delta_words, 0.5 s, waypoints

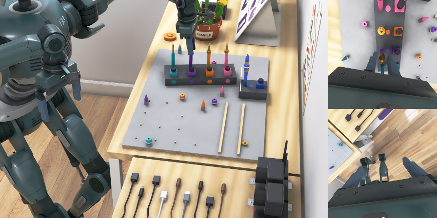R -288 878 1211, 0 100 0, -60 0 -80, 110. L 96 1043 1800, 13 99 -2, -23 1 -97, 28. Base. Camera 1967, 0 59 81, 100 1 0

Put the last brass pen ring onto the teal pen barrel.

R right 0 L up 50 near 10 tipaway 0 open 1 B500500500
